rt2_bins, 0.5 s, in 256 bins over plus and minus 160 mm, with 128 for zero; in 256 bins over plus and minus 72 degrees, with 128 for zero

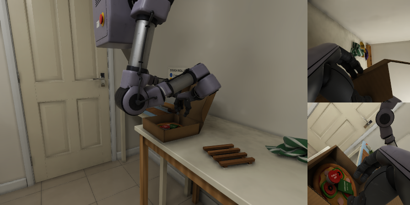R 272 -92 144, 14 34 -93, -11 94 33, 36, tips 14 21 124, 23 72 126, 5 73 125, -13 72 121, -34 74 110. L 488 131 197, -51 -80 33, -68 60 42, 46, tips 15 -16 124, 23 -77 125, 5 -77 125, -13 -77 122, -34 -77 110. Base. Camera -250 -736 370, 48 85 -22, 87 -49 2

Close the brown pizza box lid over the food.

0 98 126 97 128 149 128 160 128 128 128 128 128 128 128 128 128 128 128 128 128 128 128 128 128 128 128 128 128 134 128 128 128 128 128 128 128 128 127 128 128 128 128 128 128 128 128 128
